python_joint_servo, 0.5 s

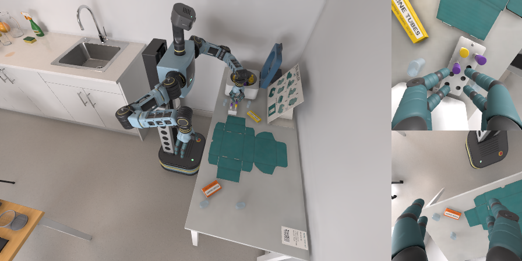R joints 99 128 -81 133 -83 106 115, 218 -472 271, 0 0 -100, 34 94 0, 112, tips 19 -66 131, 19 66 131, -19 66 131, -19 -66 131. L joints 55 40 -69 108 -116 95 -95, 428 135 96, 0 0 -100, -92 -40 0, 25, tips 19 21 130, 19 -20 131, -19 -21 131, -19 20 131. Torso joints 716. Base. Camera 403 -987 1094, -16 59 -79, 97 25 -1
right.servo_j([1.732, 2.240, -1.408, 2.319, -1.446, 1.847, 2.010])
right.gripper.move(0.112)
right.move_thumb(0.019, -0.066, 0.131)
right.move_index(0.019, 0.066, 0.131)
right.move_middle(-0.019, 0.066, 0.131)
right.move_ring(-0.019, -0.066, 0.131)
left.servo_j([0.963, 0.698, -1.209, 1.887, -2.024, 1.659, -1.650])
left.gripper.move(0.025)
left.move_thumb(0.019, 0.021, 0.130)
left.move_index(0.019, -0.020, 0.131)
left.move_middle(-0.019, -0.021, 0.131)
left.move_ring(-0.019, 0.020, 0.131)
torso.move(0.716)
base.move(0.000, 0.000, 0.000)

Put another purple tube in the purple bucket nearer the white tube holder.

left.servo_j([0.948, 0.694, -1.224, 1.873, -2.047, 1.634, -1.655])
left.gripper.move(0.020)
left.move_thumb(0.019, 0.017, 0.130)
left.move_index(0.019, -0.016, 0.131)
left.move_middle(-0.019, -0.016, 0.131)
left.move_ring(-0.019, 0.016, 0.131)
